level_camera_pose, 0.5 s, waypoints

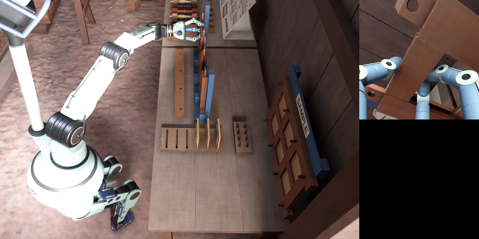R 117 1039 1328, 100 -3 -1, 3 100 1, 24, tips 0 -32 145, 8 12 141, -7 12 141. Base. Camera 1289, 0 81 59, 100 0 0
R529760582600497499503600501024t500500500i500500500m500500500 B500500500

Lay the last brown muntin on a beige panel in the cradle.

R528770582600501499499600500031t500495500i504503500m496503500
